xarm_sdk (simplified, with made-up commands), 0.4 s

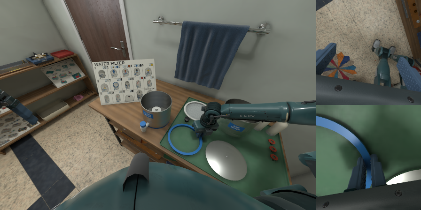R 381 -288 20, 1 -1 -100, -1 -100 1, 10. L 351 398 304, 1 0 -100, 18 -98 0, 110. Base. Head -8 45. Camera 110 -11 565, 70 -10 -70, -14 -99 0
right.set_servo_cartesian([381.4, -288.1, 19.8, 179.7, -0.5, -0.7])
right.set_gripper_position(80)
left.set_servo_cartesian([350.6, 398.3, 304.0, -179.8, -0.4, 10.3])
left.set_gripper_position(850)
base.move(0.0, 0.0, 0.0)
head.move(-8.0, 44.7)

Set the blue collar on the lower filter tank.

right.set_servo_cartesian([387.4, -282.3, 61.4, 179.6, -0.4, 5.1])
right.set_gripper_position(0)
left.set_servo_cartesian([350.6, 398.3, 304.2, -179.8, -0.4, 10.3])
